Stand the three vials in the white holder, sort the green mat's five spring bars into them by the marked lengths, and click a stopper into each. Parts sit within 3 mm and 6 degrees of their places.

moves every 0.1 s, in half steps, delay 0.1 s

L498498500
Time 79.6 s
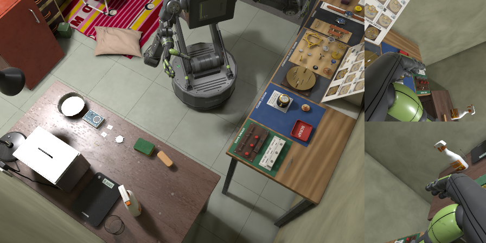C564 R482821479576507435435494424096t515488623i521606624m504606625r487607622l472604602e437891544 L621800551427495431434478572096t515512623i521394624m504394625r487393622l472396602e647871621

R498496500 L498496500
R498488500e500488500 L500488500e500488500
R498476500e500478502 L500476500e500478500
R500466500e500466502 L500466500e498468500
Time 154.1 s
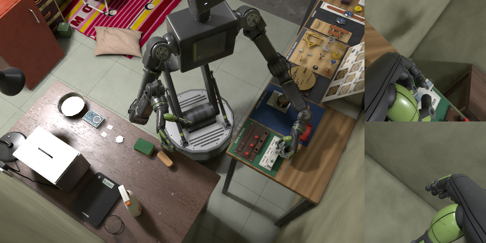C564 R485771365583507444445494417096t515488623i521606624m504606625r487607622l472604602e433841425 L596867388410531470469502595003t517466606i518440608m506456573r490460565l479461559e607846496

L469488513495512472500t500501501i500500501m500500501r500500501
L466494513495514469500t500499499i500502499m500500499r500500499
L465498512496516468500t501497498i501504498m500500497r500500497l500499498
L466498513496516468500t500500499i500502499m499500500r500500499l500499500
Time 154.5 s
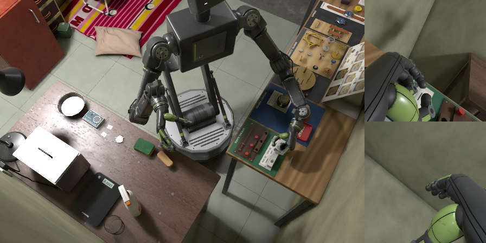C564 R485771366583507444445494417096t515488623i521606624m504606625r487607622l472604602e433841425 L591865390414546476478509597002t517465606i518441608m506457574r490460566l479461559e609845498

L465498512496516468500t500501501i500499501m500500501r500500501l500500501e518486503
L466498513494516467500
L466498513494516467500
L464500514496516468500m500500501
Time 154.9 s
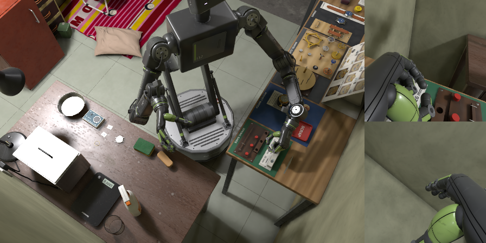C564 R485771366583507444445494417096t515488623i521606624m504606625r487607622l472604602e433841425 L583866393428567485494516598001t517465606i519441608m506457574r490460566l479461560e613842499

L464500514496516468500
L464500514496516468500
L464502514496514468500
L464504514496516468500
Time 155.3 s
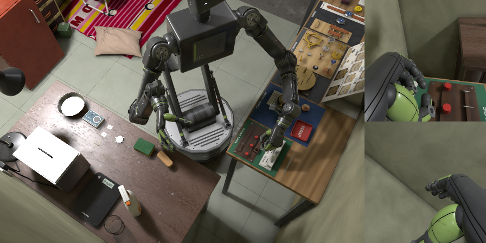C564 R485771366583507444445494417096t515488623i521606624m504606625r487607622l472604602e433841425 L576868395444583490510519598001t517465606i519441608m506457574r490460566l479461560e615840498

L462508515494516467500
L461512514496516468500
L460514516496516468500
L461514514496516468500
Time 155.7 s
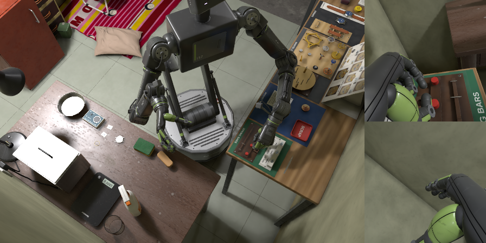C564 R485771366583507444445494417096t515488623i521606624m504606625r487607622l472604602e433841425 L569870398463592492524518596001t517465606i519441608m506457574r490460566l479461560e614840497

L461516514496514468500
L468514511496512475500
L478512511497508481500
L488506506
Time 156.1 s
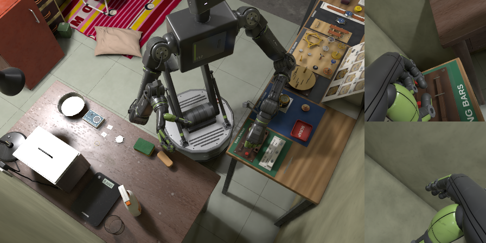C564 R485771366583507444445494417096t515488623i521606624m504606625r487607622l472604602e433841425 L562874400483598492537514592001t517465606i519441608m506457574r490460566l479461560e612840494

L496500502500502497500
L500498503
hold
L500500503
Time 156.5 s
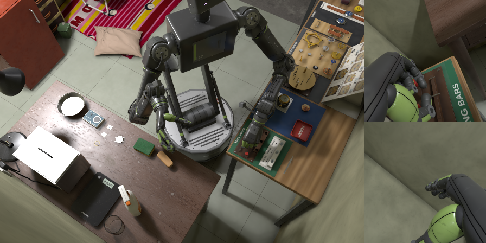C564 R485771365583507444445494417096t515488623i521606624m504606625r487607622l472604602e433841425 L561875401488599492540513591001t517465606i519441608m506457574r490460566l479461560e612841493

L497508505
L493518507
L493520507
L497516505
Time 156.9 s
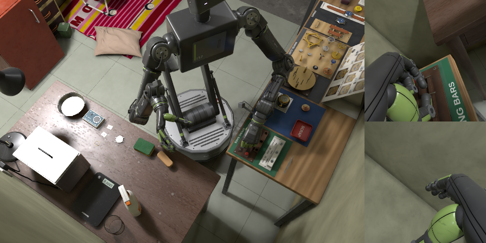C564 R485771366583507444445494417096t515488623i521606624m504606625r487607622l472604602e433841425 L560878402488599492540513591001t517465606i519441608m506457574r490460566l479461560e611842494

L498508503
hold
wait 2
L502498501
L502500501
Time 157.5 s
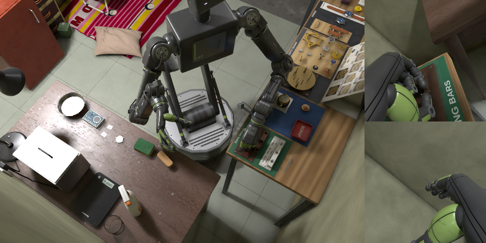C564 R485771366583507444445494417096t515488623i521606624m504606625r487607622l472604602e433841425 L559880402488599492540513591001t517465606i519441608m506457574r490460566l479461560e610843495

hold
L500500503
L500500503t500495500i500505500
L500500503
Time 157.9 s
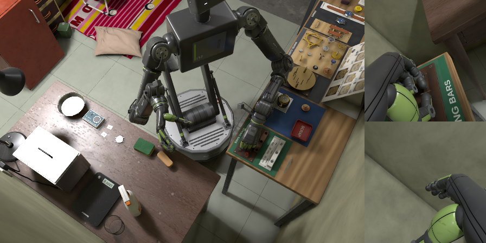C564 R485771366583507444445494417096t515488623i521606624m504606625r487607622l472604602e433841425 L559880402488599492540513591001t517465606i519441608m506457574r490460566l479461560e610843495

Li500505500
Li501505499
L500500503t500498500i500501500
Lt500497500
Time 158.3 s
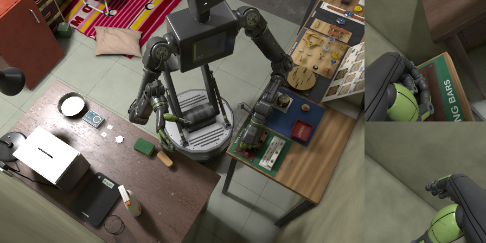C564 R485771366583507444445494417096t515488623i521606624m504606625r487607622l472604602e433841425 L559880402488599492539513591000t517461606i519447608m506457574r490460566l479461560e610843495

Lt500496500i500499500
Lt501499499i501503498m500500499
L500500500t501498498i501507497m500500497r500500497l500500498
Lt501496497i501508496l501500497
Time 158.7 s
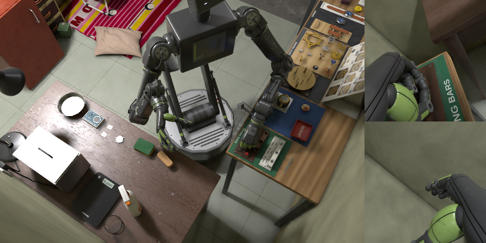C564 R485771366583507444445494417096t515488623i521606624m504606625r487607622l472604602e433841425 L559881402488599492539513591000t518459606i519446608m506457574r490460566l479461560e610843495

Lm500500497r500500497
L500492503m500500497r500500497l501499497
L500482503m500500497r500500497
L503472502499500504500m500500497l500500498
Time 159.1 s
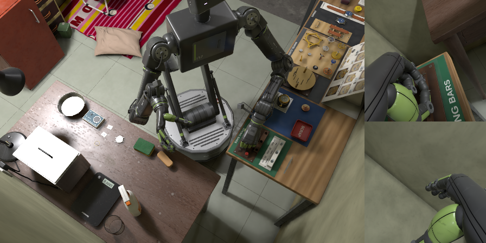C564 R485771365583507444445494417096t515488623i521606624m504606625r487607622l472604602e433841425 L559879402488599492540512591000t518460606i519448608m507457569r490460561l479460556e610842494

L507468500500496510500m500500497r500500497l500500498
L513466499503492517500
L518464498503488524500m500500497r500499497l500499498
L524468497503486531500
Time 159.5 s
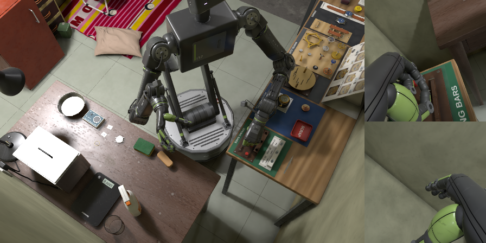C564 R485771366583507444445494417096t515488623i521606624m504606625r487607622l472604602e433841425 L561873402479598492535515593000t518460606i519448608m507457567r490460559l479460554e612841495

L529474496503484534500m500500497l500499498
L535480492506484533500m500499498r500499498
L538486490504486532500
L541492490504486532500
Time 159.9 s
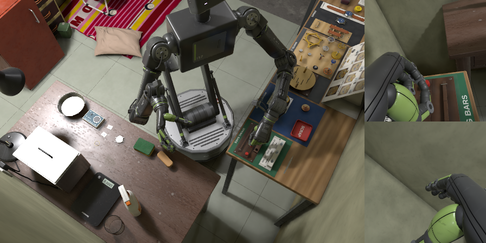C564 R485771366583507444445494417096t515488623i521606624m504606625r487607622l472604602e433841425 L568868400455589491518519596000t518460606i519448608m507456563r490459556l478459551e615840499

L542496488504484532500m500499499r499498499l500499499
L542496488504484532500
L542496488504484532500
L542498488504484532500
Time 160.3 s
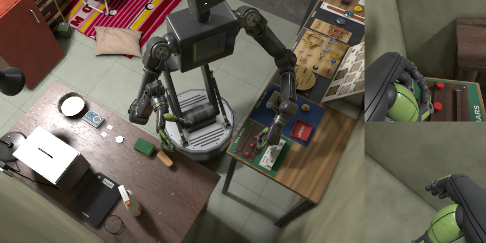C564 R485771366583507444445494417096t515488623i521606624m504606625r487607622l472604602e433841425 L575867397438578488504519598000t518460606i519448608m507455563r490457556l478458551e615841501

L542498488504484532500
L541498487504484532500
L541498487504484532500
L540498489504484532500
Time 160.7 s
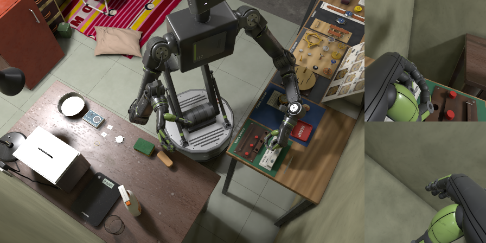C564 R485771366583507444445494417096t515488623i521606624m504606625r487607622l472604602e433841425 L584866394423561482489514598000t518460606i519448608m507455562r490457556l478458551e613843501

L541498490504486532500
L540500489503486531500
L536502486503484531500
L530510485504486529500
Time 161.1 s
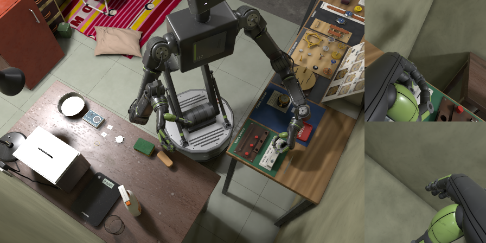C564 R485771366583507444445494417096t515488623i521606624m504606625r487607622l472604602e433841425 L592865390413541474475508597000t518460606i519448608m507455562r490457556l478458551e610845499

L523516484504490522500
L512512489502494514500
L503506495
hold
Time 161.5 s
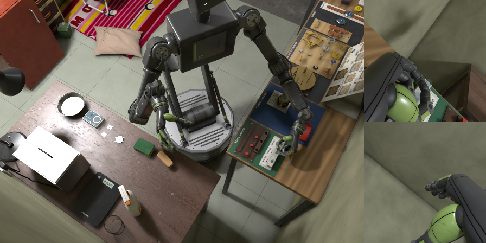C564 R485771365583507444445494417096t515488623i521606624m504606625r487607622l472604602e433841425 L596868387409528469468501595000t518460606i519448608m507455562r490457556l478458551e606846495

hold
hold
L503502502
L506508502500498500500
hold
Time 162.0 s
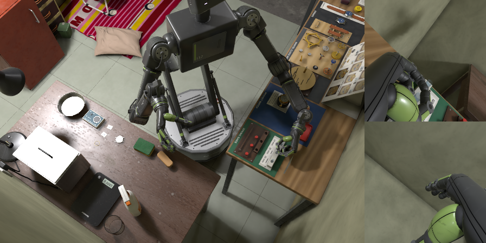C564 R485771366583507444445494417096t515488623i521606624m504606625r487607622l472604602e433841425 L597868387409529469468501595000t518460606i519448608m507455562r490457556l478458551e606846495

L500502503t500495497i501504497
Lt500498499i500502499
Lt500501500i500499500
Lt500504500i500497500
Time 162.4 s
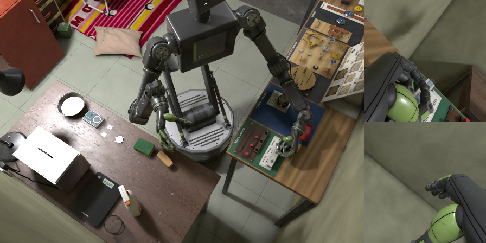C564 R485771366583507444445494417096t515488623i521606624m504606625r487607622l472604602e433841425 L597869387409529469468501595000t518460606i519448608m507455562r490457556l478458551e606847495

Lt500506500i499494500
Lt500507500i499491500m500501505r500502504l500502504
Lm500502507l500501503
Li500496500m500501508r500502507l501502506
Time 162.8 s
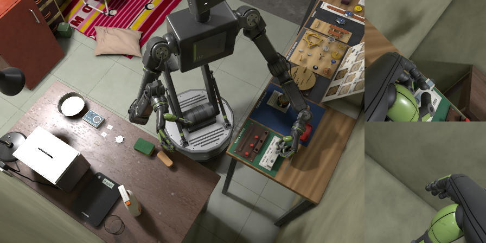C564 R485771366583507444445494417096t515488623i521606624m504606625r487607622l472604602e433841425 L597869387409529469468501595003t518466606i518441608m507456565r490458557l478459552e606847495

Li500499500m500500506r500500504
L500496503m500500505r500500503l500500503
Lr500500502l500500502
Lr500500502
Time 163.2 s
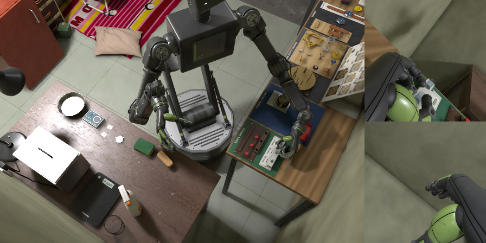C564 R485771366583507444445494417096t515488623i521606624m504606625r487607622l472604602e433841425 L597869387409529469468501595005t518467606i518439608m507456572r490459563l478460557e606847495

Lr500500502l501501502
Lr500500502l501500501
Ll501500501
L499494502t500499500r500501501
L493480503499502494500t500498499i500503499
L484468506498506489500t500498500i500503500
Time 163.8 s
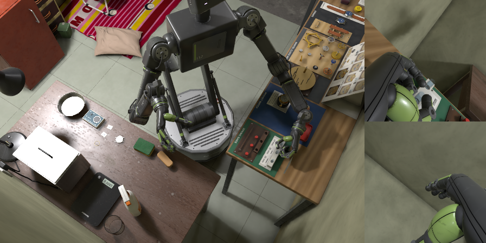C564 R485771366583507444445494417096t515488623i521606624m504606625r487607622l472604602e433841425 L597868387410529469468501595005t518467606i518439608m507457574r490460566l479461559e606846495

L473472508497510481500t500498499i500502499
L465486508495514472500t500499501i500501501
L462496505496516468500t500499500i500502500
L461498504496516468500t500501501i500500501
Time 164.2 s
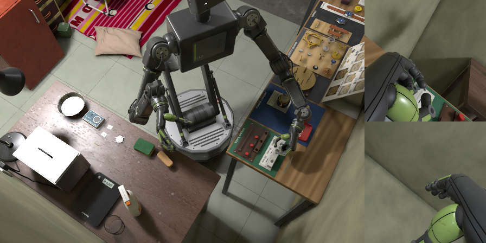C564 R485771366583507444445494417096t515488623i521606624m504606625r487607622l472604602e433841425 L592865388412540474475507596001t518465606i518441607m507457574r490460566l479461559e608845497

L461498504496516468500t500500501
L461500507494514467500t500500501i500499500e516486499
L461500507494516467500
L461498507496516468500
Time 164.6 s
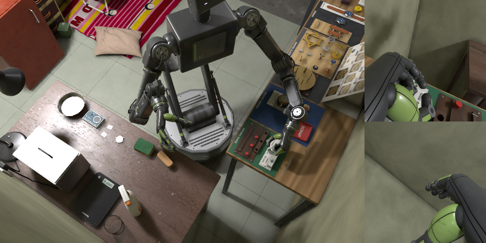C564 R485771365583507444445494417096t515488623i521606624m504606625r487607622l472604602e433841425 L583866390424563482490516598001t518465607i518441608m507457574r490460566l479461559e612842497

L459498506496516468500t500500499
L459500506496516468500
L458502507494516467500
L458502507494514467500
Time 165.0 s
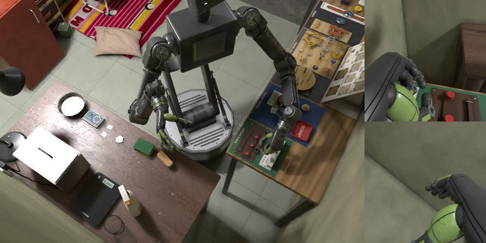C564 R485771366583507444445494417096t515488623i521606624m504606625r487607622l472604602e433841425 L576867390438577488504519598001t518465606i518441608m507457574r490460566l479461559e613840495

L458504507496514468500
L457508506496516468500
L455512508496516468500
L455514508496516468500
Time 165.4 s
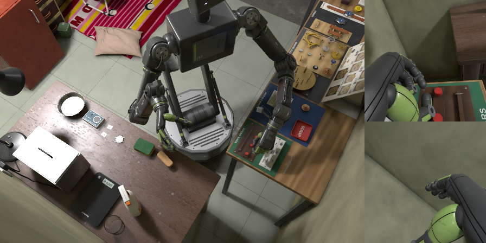C564 R485771366583507444445494417096t515488623i521606624m504606625r487607622l472604602e433841425 L566870392460591491522519596001t518465606i518441608m507457574r490460566l479461559e612839491

L457516509497516466500
L458516507496516468500
L465516508496512475500
L474510506497510481500
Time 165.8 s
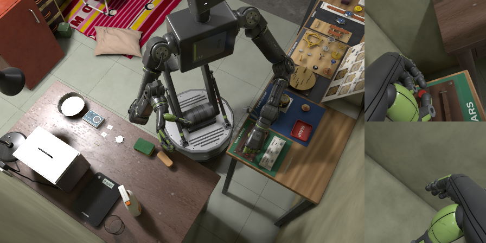C564 R485771365583507444445494417096t515488623i521606624m504606625r487607622l472604602e433841425 L558874393482598492537514592001t518465606i518441608m507457574r490460566l479461559e609839486

L487504505
hold
hold
hold
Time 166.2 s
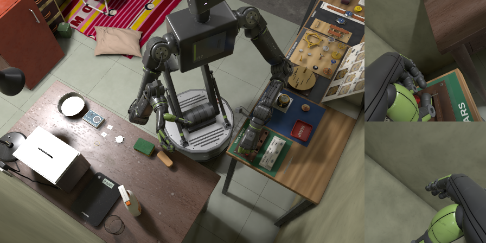C564 R485771366583507444445494417096t515488623i521606624m504606625r487607622l472604602e433841425 L556875394488599492540513591001t518465606i518441608m507457574r490460566l479461559e608839485

L498508503
L494518505
L493520507
L494516505
hold
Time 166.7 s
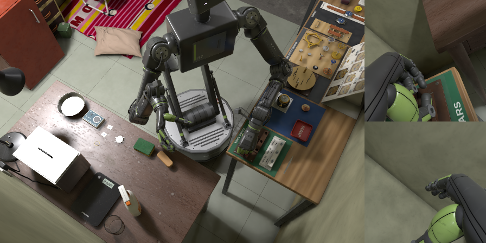C564 R485771365583507444445494417096t515488623i521606624m504606625r487607622l472604602e433841425 L555879394488599492540513591001t518465606i518441608m507457574r490460566l479461559e607841486

L500502503
hold
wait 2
L502498501
L502500501
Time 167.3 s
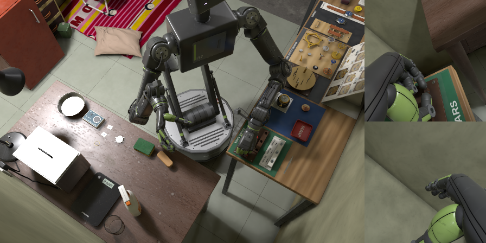C564 R485771365583507444445494417096t515488623i521606624m504606625r487607622l472604602e433841425 L554880394488599492540513591001t518465606i518441608m507457574r490460566l479461559e607841486

hold
L500502503t500496500i501505500
hold
Li500505500
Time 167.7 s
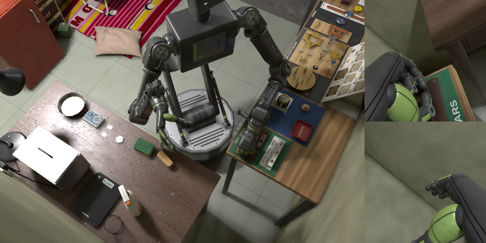C564 R485771366583507444445494417096t515488623i521606624m504606625r487607622l472604602e433841425 L554880394488599492540513591000t518462606i519444608m507457574r490460566l479461559e606841487

Li500505500
Lt500499501
L499500502t500498500
Lt500497500
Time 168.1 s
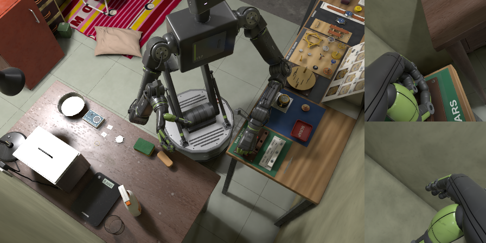C564 R485771366583507444445494417096t515488623i521606624m504606625r487607622l472604602e433841425 L554880394488599492540513591000t518461606i519448609m507457574r490460566l479461559e606841487

L500502503t500498500
Lt500498499i501504498
Lt500496497i501506496m500500497r500500497l500500498
Lt501495496i502507495
